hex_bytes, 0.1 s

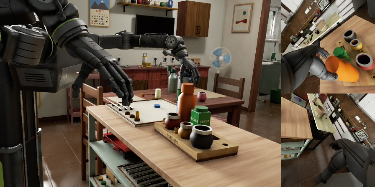R -71 113 462, 2 100 1, 96 -1 -29, 81, tips 13 -17 100, 18 95 101, 3 95 102, -10 96 99, -24 93 82. L 227 184 1128, 2 100 0, -71 1 71, 61, tips 14 -4 104, 20 -78 105, 5 -77 105, -8 -34 47, -18 -35 43. Base. Camera 426, 1 21 98, 100 -4 0

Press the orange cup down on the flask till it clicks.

8008008008008008000008008008008008008008008008008008008008008008008018058008008008003CE80081C8008008008008008008008027FC8187FC80081A800800800
